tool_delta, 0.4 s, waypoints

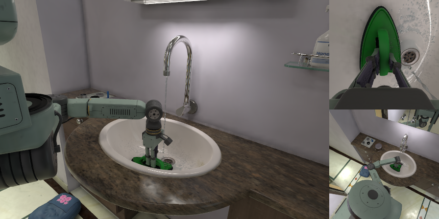R -33 535 753, -1 100 7, 48 -6 87, 21. Base. Camera 1269, 1 36 93, 100 -4 0

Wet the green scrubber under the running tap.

R500500499500500500525
